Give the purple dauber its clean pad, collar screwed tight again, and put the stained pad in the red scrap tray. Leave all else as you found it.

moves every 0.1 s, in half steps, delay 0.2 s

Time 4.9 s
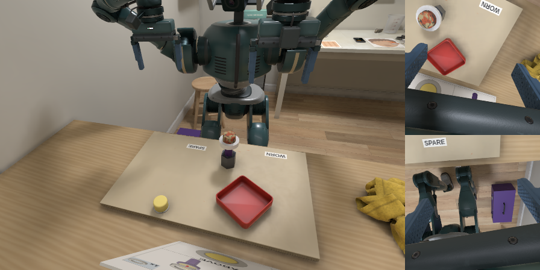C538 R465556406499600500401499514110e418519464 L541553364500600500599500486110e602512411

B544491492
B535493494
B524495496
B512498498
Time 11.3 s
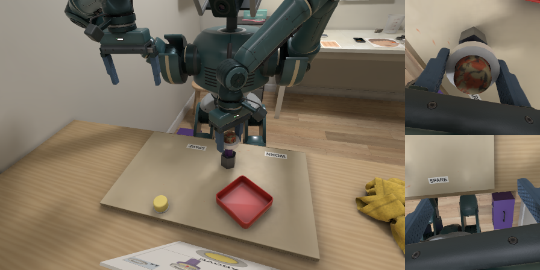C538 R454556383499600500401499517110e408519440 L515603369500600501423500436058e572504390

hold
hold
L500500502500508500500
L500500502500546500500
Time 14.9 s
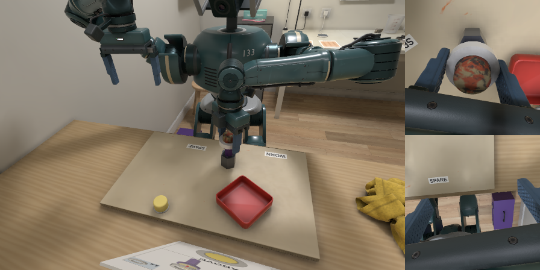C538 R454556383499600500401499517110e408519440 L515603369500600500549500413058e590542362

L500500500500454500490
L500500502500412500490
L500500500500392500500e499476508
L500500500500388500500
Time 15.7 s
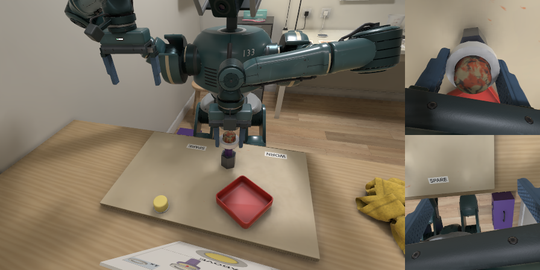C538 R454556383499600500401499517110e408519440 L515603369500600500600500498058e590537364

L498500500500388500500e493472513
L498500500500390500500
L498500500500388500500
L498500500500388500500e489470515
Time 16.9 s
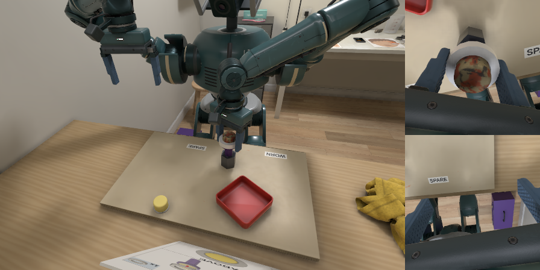C538 R455556383499600500401499517110e408519440 L515602369500600500423500564058e584518374

L500500498500388498500
L500500498500390500500
L500500498498388500500
L500500498498396500500
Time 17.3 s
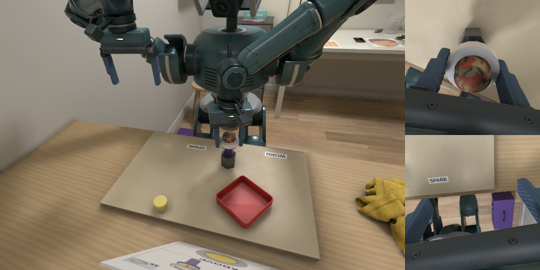C538 R454556383499600500401499517110e408519440 L515602369500600501401500487058e580511381

L500500498500426500500
L500500498500460500510
hold
hold
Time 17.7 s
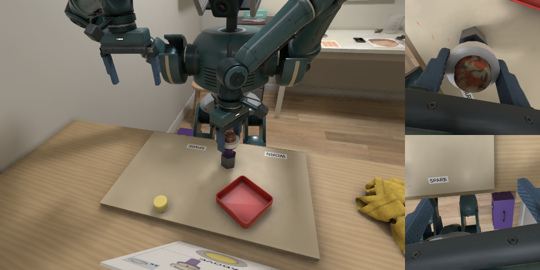C538 R454556383499600500401499517110e408519440 L515602369500600500428500431058e575505387

L500500500500500500500
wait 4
L500502502
hold
hold
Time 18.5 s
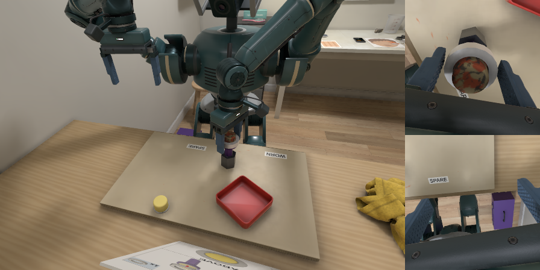C538 R454556383499600500401499517110e408519440 L515602369500600500430500428068e574504388

hold
L500500500500546500500
L500500500500592500500
L500500500500610500500
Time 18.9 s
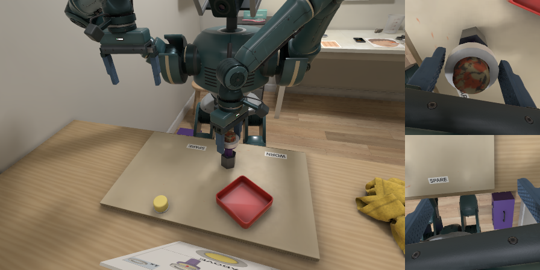C538 R454556383499600500401499517110e408519440 L515603369500600500428500431068e574504388

L500500500500610500500e525530467
L500500500500610500500
L500500500500612500500
L500500500500610500500
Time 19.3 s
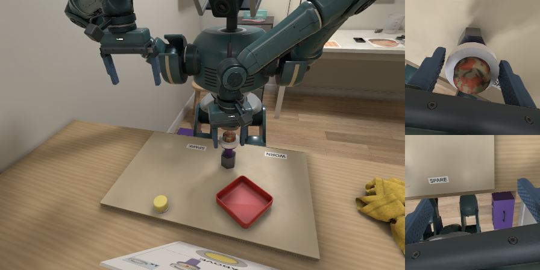C538 R454556383499600500401499517110e408519440 L515602369500600500400500504068e579510381

L500500500500612500500
L500500500500610500500e516530476
L500502500500612500500
L500500500500612502500
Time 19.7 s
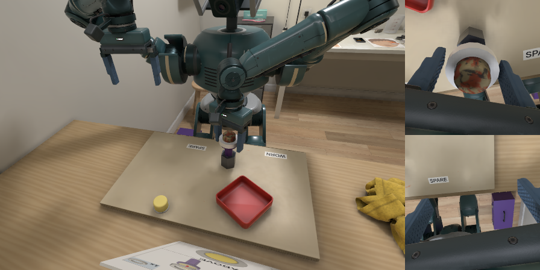C538 R454556383499600500401499517110e408519440 L515602369500600500435500576068e584518374

L500500500502612502500e512532481
L500500500500612500500
L500502502500612500500
L500502502500610500500
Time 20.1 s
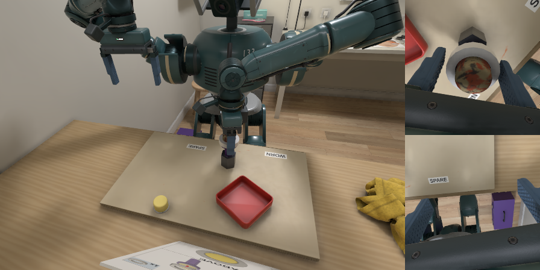C538 R455556383499600500401499517110e408519440 L515602369500600500511500599068e587525370

L500500500500610500500e505526487
L500500500500610500500
L500500500500612500500
L500500500500610500500e503526490
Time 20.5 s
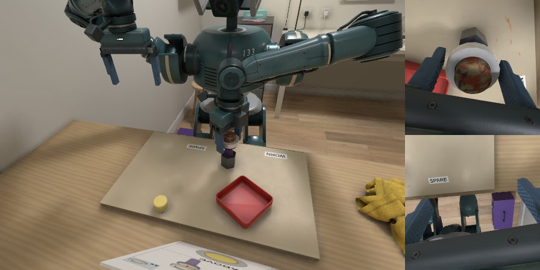C538 R454556383499600500401499517110e408519440 L515602369500600500580500560068e589531366

L500500500500612500500
L500500500500612500500e501522492
L500500500502612500500
L500500500502610500500
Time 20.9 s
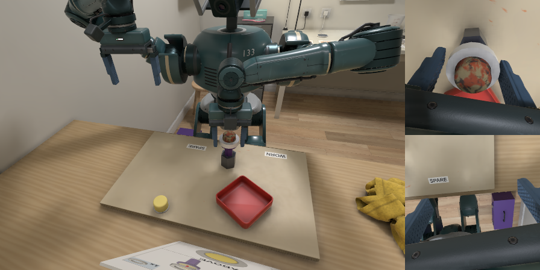C538 R454556383499600500401499517110e408519440 L515602369500600500598500482068e590537364

L500500500500606500500e501518494
L500502500500572500500
L500500500500538500500
L500500500500514500500
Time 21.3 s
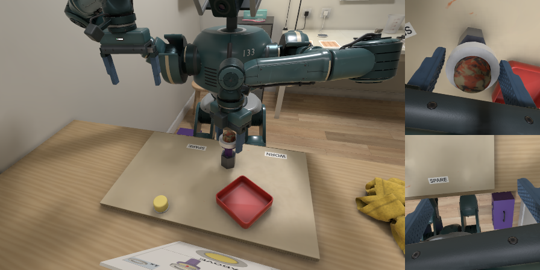C538 R454556383499600500401499517110e408519440 L515602369500600500558500419068e590542362

hold
hold
L498500500500500500460
L498500500500500500460
L500500500500500500460
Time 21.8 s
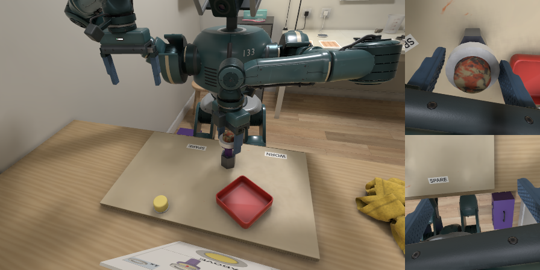C538 R454556383499600500401499517110e408519440 L515602369500600500550500413068e590543362

L500500500500500500460
L500500500500492500490
L500500500500454500490
L500500500500414500490e501482506
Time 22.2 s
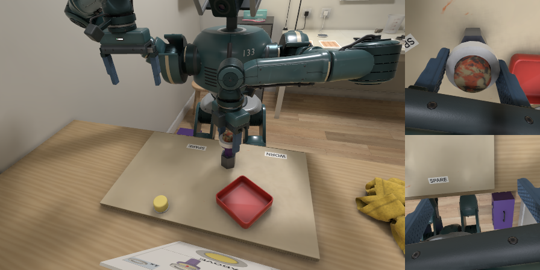C538 R454556383499600500401499517110e408519440 L515602369500600500549500413058e590543362

L500500502500394500500
L500500502500390500500
L500500502500388500500e497474510
L500500502500388498500
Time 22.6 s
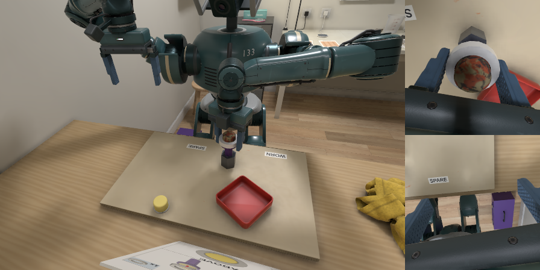C538 R454556383499600500401499517110e408519440 L515602369500600500586500450058e590540363

L500500502500390498500
L500500502502388500500e495472511
L500500502502388500500
L500500502500388500500
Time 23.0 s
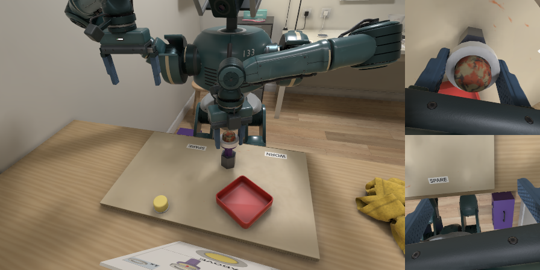C538 R454556383499600500401499517110e408519440 L515602369500600499596500529058e589535365

L500500502500390498500e491472515
L498500502502390500500
L498500502502388500500
L498500502502388500500e488466519
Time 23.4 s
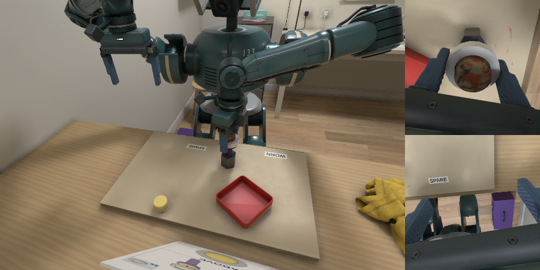C538 R454557383499600500401499517110e408519440 L515602369500600499544501590058e588528368

L500500502502388500500
L498500502502388500500
L498500502502388500500
L498500502500390500500e482466526
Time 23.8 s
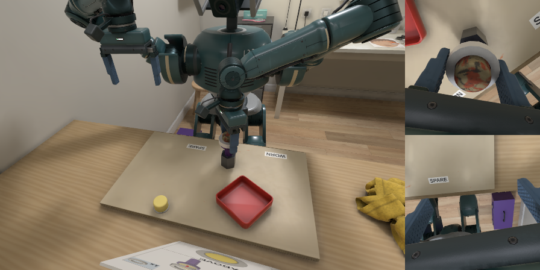C538 R454556383499600500401499517110e408519440 L515602369500600499465501594058e586522372

L498500502500388502500
L498500500500388502500
L498500500502390502500e475464533
L498500500500390500500
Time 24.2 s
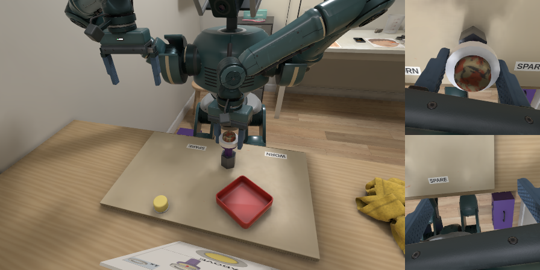C538 R454556383499600500401499517110e408519440 L515602369500600499407501538058e582515377

L498500500500388500500
L498500498500394500500
L500500498500426500500
L500500500498462500510
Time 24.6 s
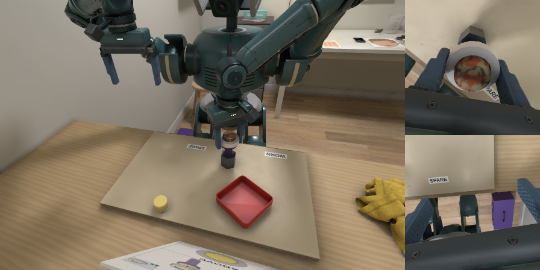C538 R454556383499600500401499517110e408519440 L515602369501600500409501459058e577507385

L500500500498486500500
L500500500500496500500
hold
L500500500500508500500
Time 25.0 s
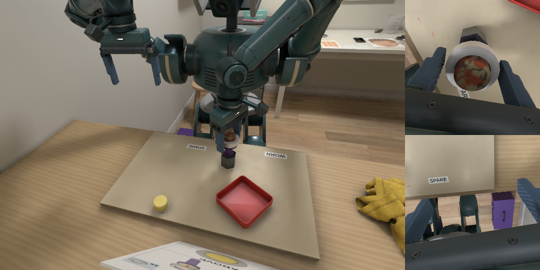C538 R454556383499600500401499517110e408519440 L515602369500600500430500429068e574504389

L500500500500546500500
L500500500500588500500
L500502500500608500500
L500502500500610500500
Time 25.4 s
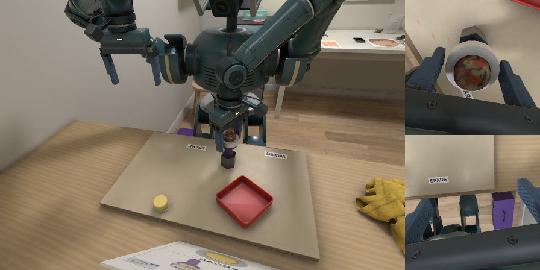C538 R454556383499600500401499517110e408519440 L515602369500600500421500438068e575505387

L500500500500610500500
L502500500500612500500
L500500500500612500500
L500500500500612500500e518532474
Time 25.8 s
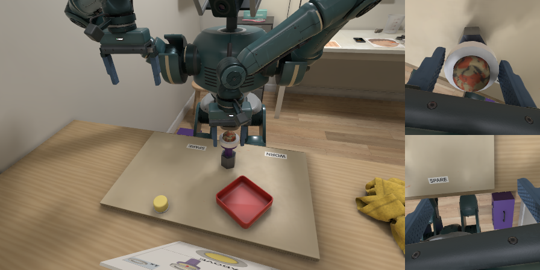C538 R454556383499600500401499517110e408519440 L515602369500600500401500513068e581513379

L500500500500610500500
L500500500502610500500
L500500500502610500500e514532481
L500500500500610502500
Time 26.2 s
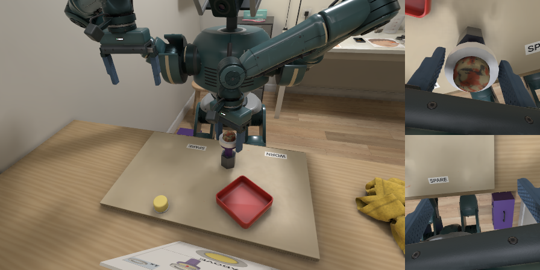C538 R454556383499600500401499517110e408519440 L515602369500600499442501582068e585520373

L500500500500612502500
L500502500500612500500e506530483
L500502500500612500500
L500500500500612500500
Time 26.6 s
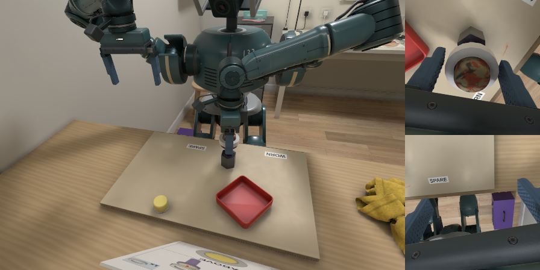C538 R454556383499600500401499517110e408519440 L515602369500600500520500598068e588527369

L500500500500610500500e505526487
L500500500500612500500
L500500500500612500500
L500500500502612500500e501522492
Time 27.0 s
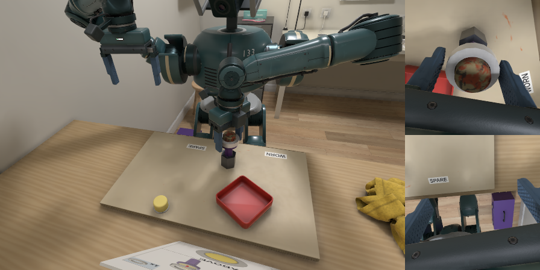C538 R455556383499600500401499517110e408519440 L515602369500600500585500552068e589533366

L500500500500612500500
L500500500500604500500
L500500500500566500500
L500500500500524500500
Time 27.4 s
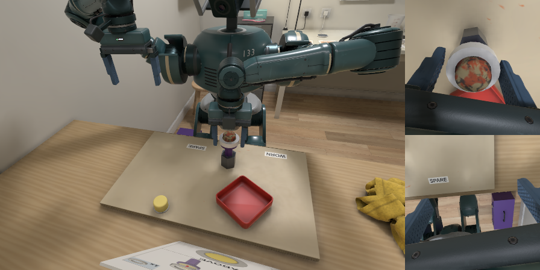C538 R454557383499600500401499517110e408519440 L515602369500600500596500473068e590538364

hold
hold
L500500500500498500496
hold
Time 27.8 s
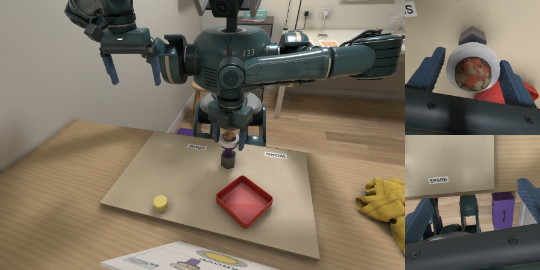C538 R454556383499600500401499517110e408519440 L515602369500600500584500446068e590541363

L500500500500500500500
hold
hold
L500500500500500500460
L500500500500500500460
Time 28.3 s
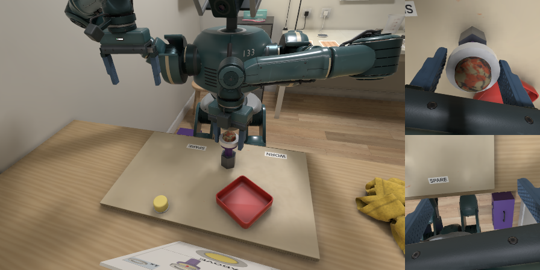C538 R454556383499600500401499517110e408519440 L515602369500600500585500447064e590541363

L500500500500500500460
L500500500500500500490
L500500500500492500490
L500500500500458500490
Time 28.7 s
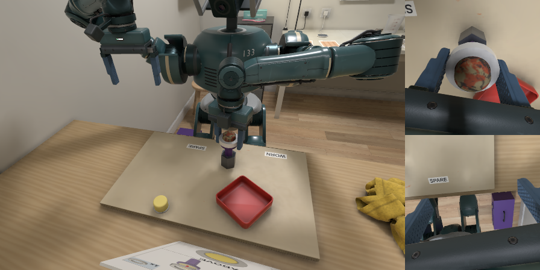C538 R454556383499600500401499517110e408519440 L515602369500600500584500447058e590541363

L500500500500418500500e499476508
L500500500500398500500
L500500500500394500500
L500500500500396500500
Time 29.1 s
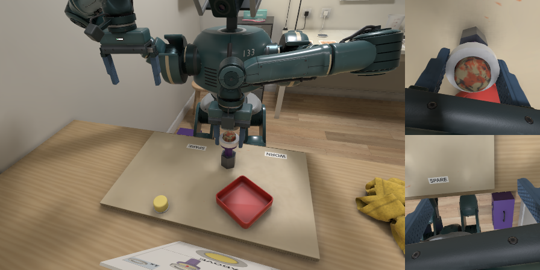C538 R454556383499600500401499517110e408519440 L515602369500600500599500484058e590538364

L500500500500396500500e495474511
L500500502500396498500
L500500502500394500500
L500500500500394500500e493472515
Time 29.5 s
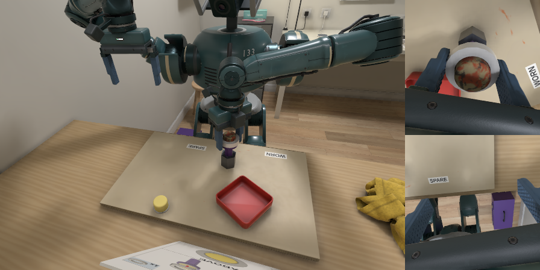C538 R454556383499600500401499517110e408519440 L515602369500600500582500557058e590533366

L500500500500394500500
L500500502500396498500
L500498502500394500500e490470517
L500498502502394500500
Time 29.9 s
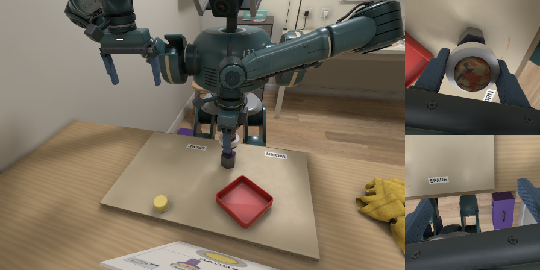C538 R454556383499600500401499517110e408519440 L515602369500600500519500598058e588528368

L498498502502396500500
L498498502500394500500e484466524
L498498502500394500500
L498498502502394500500
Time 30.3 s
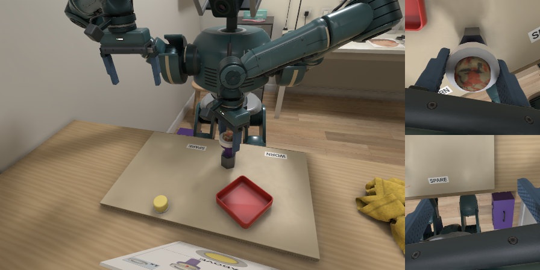C538 R455556383499600500401499517110e408519440 L515602369500600500445500583058e586522372

L500498500502396500500e480466526
L498498500500394500500
L498498500500396500500
L498498500500394500500
